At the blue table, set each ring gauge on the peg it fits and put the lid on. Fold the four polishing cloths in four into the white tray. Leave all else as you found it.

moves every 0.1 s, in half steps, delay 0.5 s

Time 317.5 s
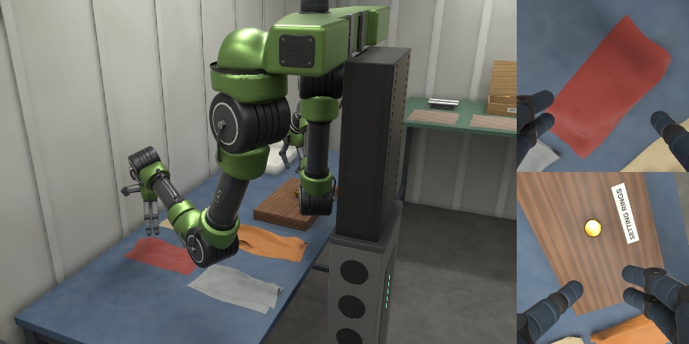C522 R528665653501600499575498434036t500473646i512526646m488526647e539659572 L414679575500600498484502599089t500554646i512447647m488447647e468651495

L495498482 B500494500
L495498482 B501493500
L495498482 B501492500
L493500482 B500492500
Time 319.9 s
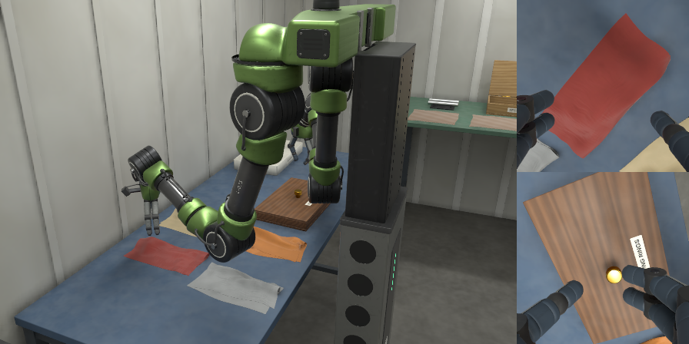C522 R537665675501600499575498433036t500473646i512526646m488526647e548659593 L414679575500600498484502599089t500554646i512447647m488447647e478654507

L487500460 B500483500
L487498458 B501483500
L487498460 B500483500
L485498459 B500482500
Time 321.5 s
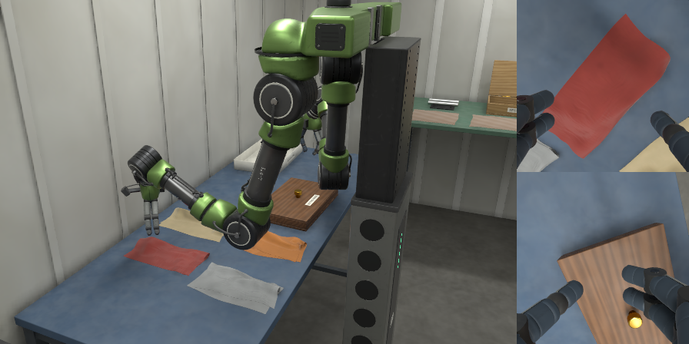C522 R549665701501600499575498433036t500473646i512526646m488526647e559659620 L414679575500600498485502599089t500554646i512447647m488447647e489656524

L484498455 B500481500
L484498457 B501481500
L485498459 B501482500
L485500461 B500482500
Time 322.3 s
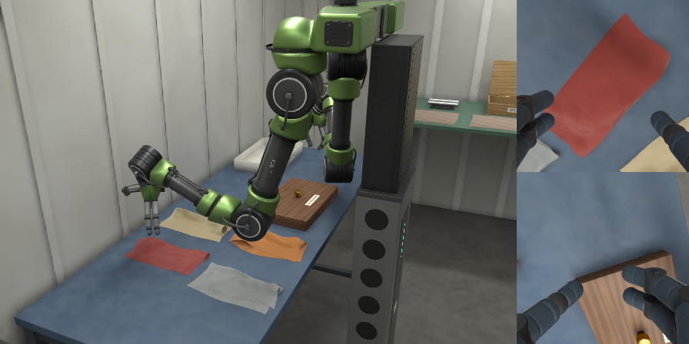C522 R555665715501600499574498433036t500473646i512526646m488526647e566659634 L414679576500600498485502599089t500554646i512447647m488447647e493656535

L485500461 B501483499
L485500461 B500483500
L487500460 B500483500
L489498462 B500483500
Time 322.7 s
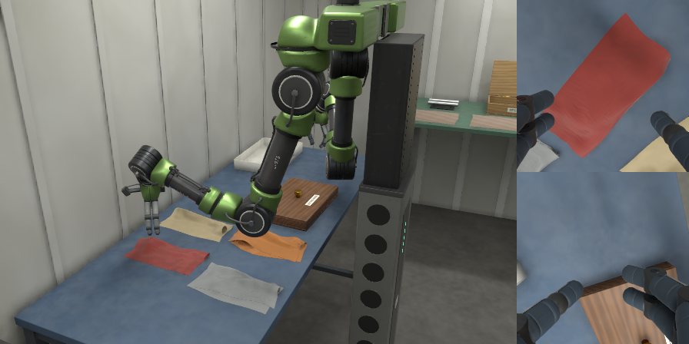C522 R558665722501600499574498433036t500473646i512526646m488526647e569659641 L414679575500600498485502599089t500554646i512447647m488447647e494655540

L489498462 B500484500
L487498464 B501484500
L485498463 B501485500
L485500465 B501485500
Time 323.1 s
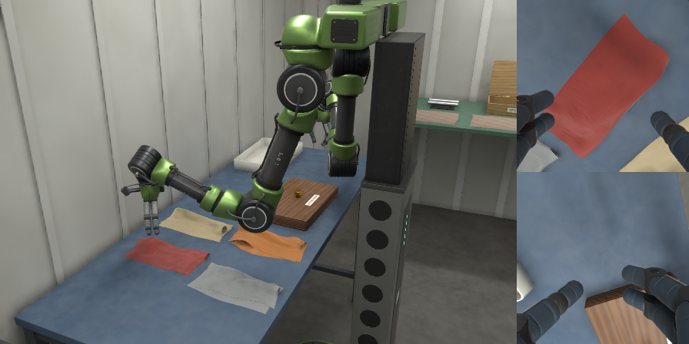C522 R561665729501600499574498433036t500473646i512526646m488526647e571659647 L414679576500600498485502599089t500554646i512447647m488447647e495655545

L487500466 B500486500
L489500466 B500486500
L491498468 B500486500
L491498468 B500486500
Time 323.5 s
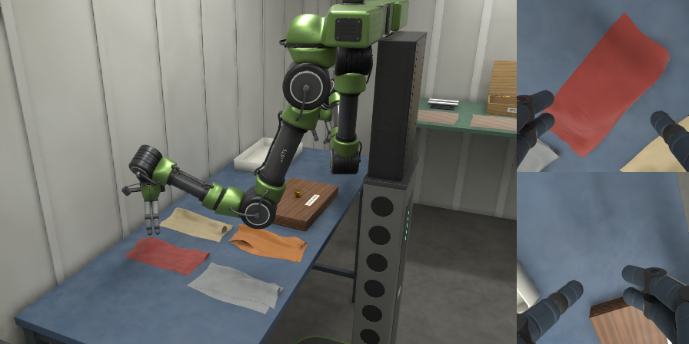C522 R564665735501600499574498433036t500473646i512526646m488526647e574659654 L414679576500600498485502599089t500554646i512447647m488447647e496654550

L489498470 B500487500
L489498470 B500487500
L489498470 B501488500
L491500472 B501488500
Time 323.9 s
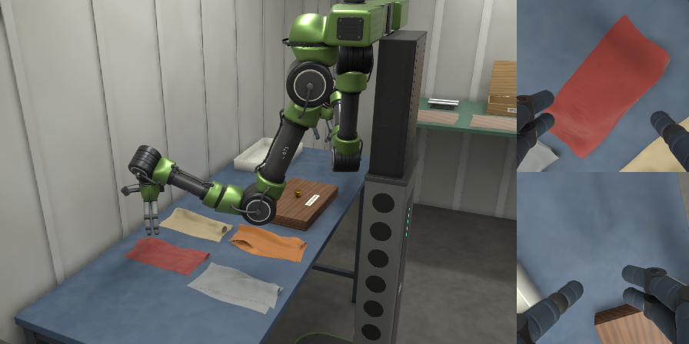C522 R566665740501600499574498433036t500473646i512526646m488526647e577659659 L414679575500600498485502599089t500554646i512447647m488447647e497654554

L491500474 B500489499
L491500474 B500489500
L493498476 B500490500
L493498476 B500491500
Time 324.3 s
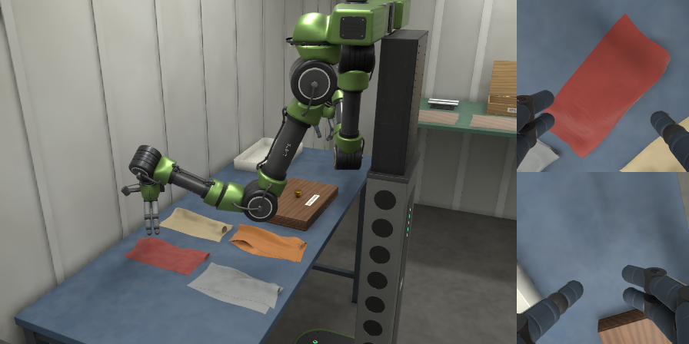C522 R568665745501600499574498433036t500473646i512526646m488526647e579659664 L414679575500600498485502599089t500554646i512447647m488447647e497653558

L493498478 B500491500
L493498478 B501492500
L493500482 B501492500
L493500484 B500493500
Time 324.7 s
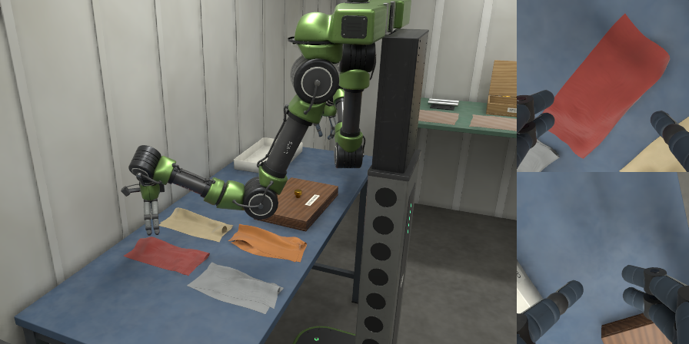C522 R570665750501600499574498433036t500473646i512526646m488526647e581659669 L414679575500600498485502599089t500554646i512447647m488447647e498652561

L495500484 B500493500
L497498484 B500494500
L498498486 B500494500
L496498488 B500495500
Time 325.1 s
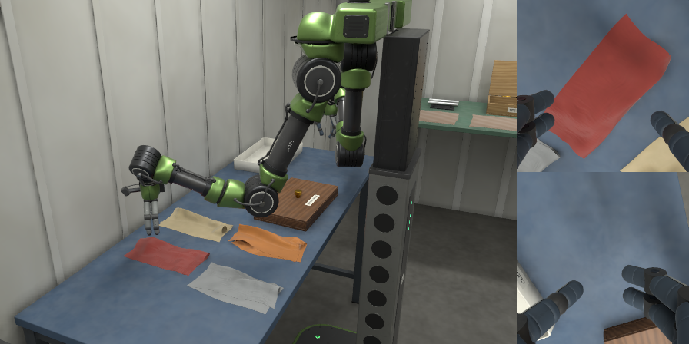C522 R572665753501600499574498433036t500473646i512526646m488526647e582659672 L414679575500600498485502599089t500554646i512447647m488447647e498652563

L498498488 B500496500
L498498490 B500497500
L498500490 B500497500
B500497500
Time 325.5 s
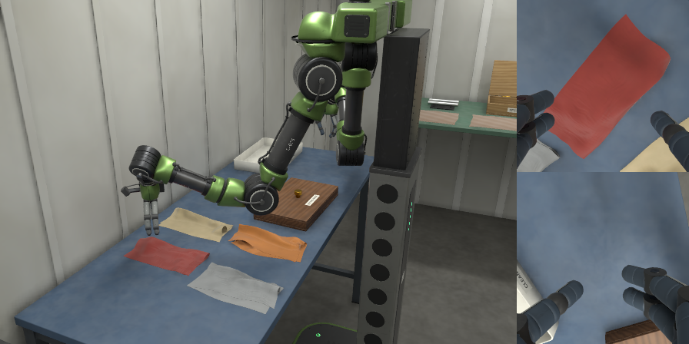C522 R573665755501600499574498433036t500473646i512526646m488526647e583659675 L414679575500600498485502599089t500554646i512447647m488447647e498651565

L500498494
B500499500
hold
hold
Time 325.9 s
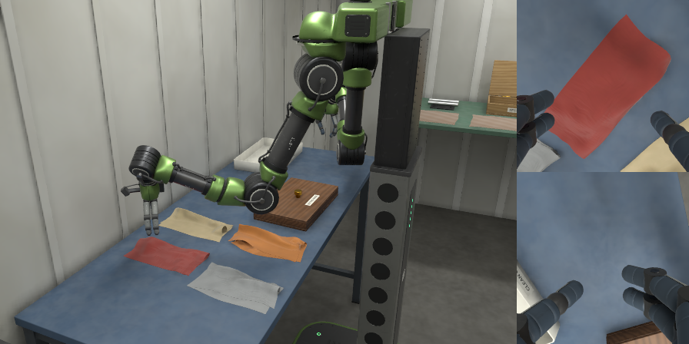C522 R573665757501600499574498433036t500473646i512526646m488526647e584659676 L414679575500600498485502599089t500554646i512447647m488447647e498651566

L504506498500486500500
L508512498500474500500
L512516500500464500500
L512516500500462500500
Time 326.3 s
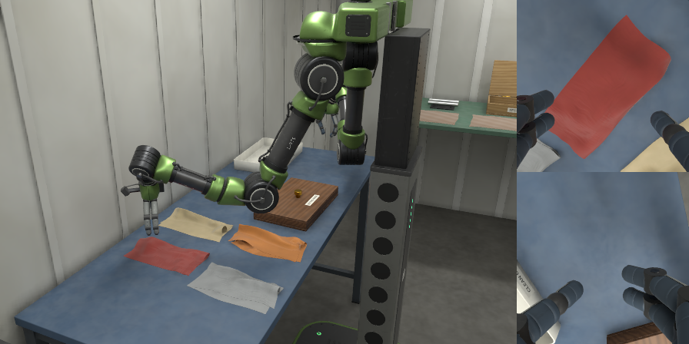C522 R574665758501600499574498433036t500473646i512526646m488526647e584659677 L414679575500600498485502599089t500554646i512447647m488447647e497651566

L512518500500460500500
L510518498500460502500
L512520500500460502500
L510518500500460502500
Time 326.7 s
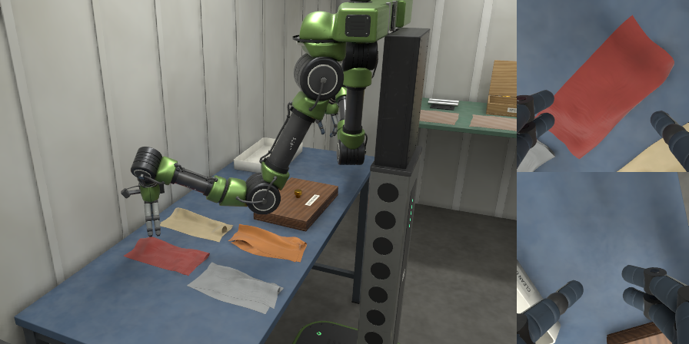C522 R574665757501600499574498433036t500473646i512526646m488526647e584659677 L414680575501600498476502597089t500554646i512447647m488447647e499651566

L512520500500460500500
L510518498500460500500
L512518498500462500500
L510518500500462502500
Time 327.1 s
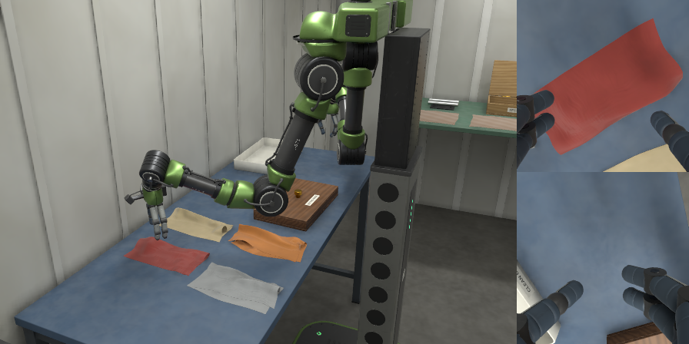C522 R574665758501600499574498433036t500473646i512526646m488526647e584659677 L416684575501600498454502589089t500554646i512447647m488447647e504654567

L512520500500462502500
L510518500500460502500
L512518498500460500500
L510516498500462500500
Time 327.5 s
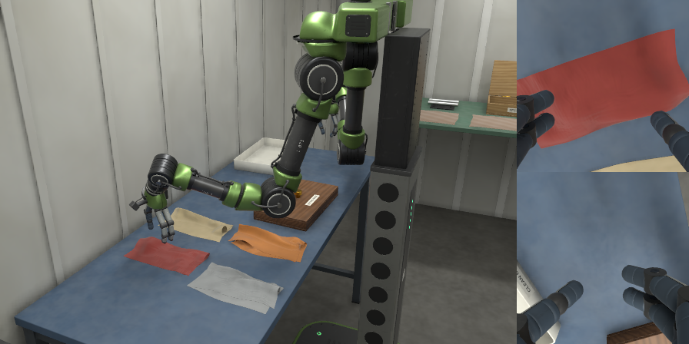C522 R574665758501600499574498433036t500473646i512526646m488526647e584659677 L417687575501600498434502575089t500554646i512447647m488447647e510655568

L508512498500474500500
hold
hold
hold
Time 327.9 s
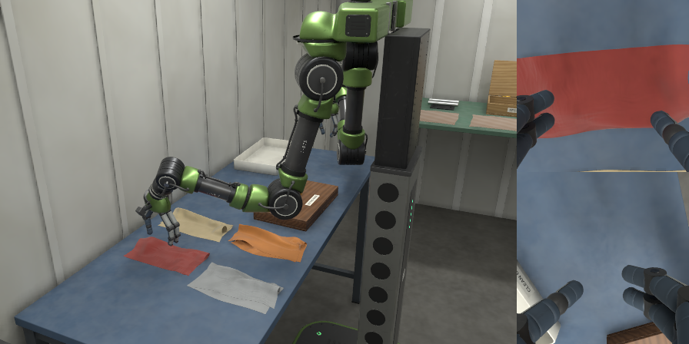C522 R574665758501600499574498433036t500473646i512526646m488526647e584659677 L419690574501600499418502557089t500554646i512447647m488447647e515657569

hold
hold
L502500500
L502500502
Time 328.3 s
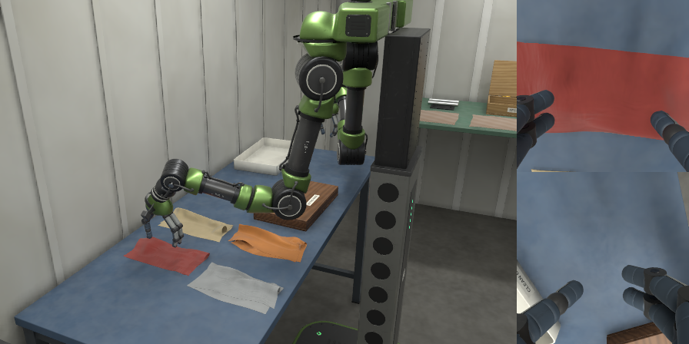C522 R574665758501600499574498433036t500473646i512526646m488526647e584659677 L420692574502600499411502545089t500554646i512447647m488447647e518658569

hold
L502500500
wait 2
L502512500
L504524502
L504534504500498500500
L504536504
L504536502
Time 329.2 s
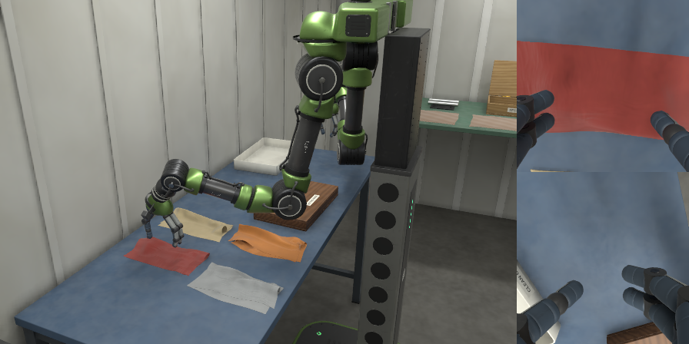C522 R574665758501600499574498433036t500473646i512526646m488526647e584659677 L420693575501600499411502545089t500554646i512447647m488447647e519658569

L504534502
L502528502
L502524502
L502518500
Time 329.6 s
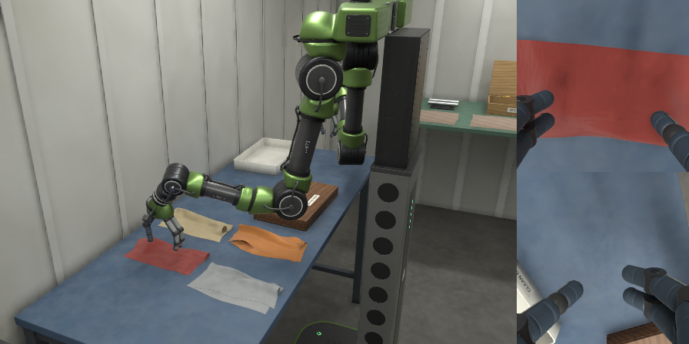C522 R574665758501600499574498433036t500473646i512526646m488526647e584659677 L420697575502600499410502544089t500554646i512447647m488447647e519658569

L502514500
L502512498
L502512498
hold
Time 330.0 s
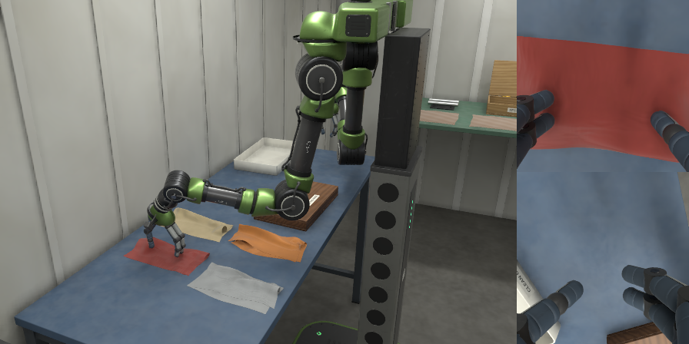C522 R574665758501600499574498433036t500473646i512526646m488526647e584659677 L420703576502600499410502544089t500554646i512447647m488447647e521658570

hold
L502500500
hold
hold
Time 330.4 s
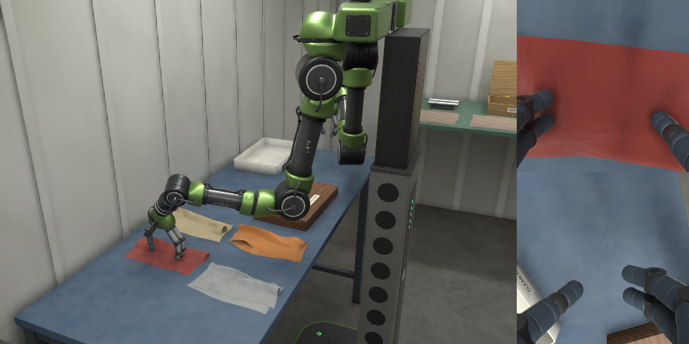C522 R574665758501600499574498433036t500473646i512526646m488526647e584659677 L420705576502600499410502544089t500554646i512447647m488447647e521658570

Lt500497500i500504500m500503500
Lt500496500m500504500
Lt500496500i500505500
Lt500495500i500505500m500504500
Lt500495500i500505500m500504500
Lt500495500i500505500m500504500
Lt500495500i500505500m500504500
